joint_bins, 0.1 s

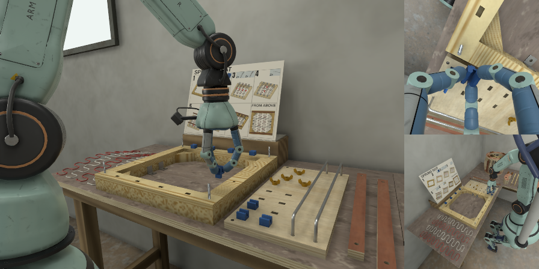R joints 30 -1 128 8 43 -35, 280 -168 105, 0 -1 -100, 100 -1 0, 19, tips 0 -16 146, 15 8 146, -16 9 146. Torso joints 152. Base. Camera -200 -458 283, 81 56 -18, 56 -83 -4

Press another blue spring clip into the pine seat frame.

118 123 137 126 124 139 7 128 128 128 128 128 128 128 128 128 128 128 128 128
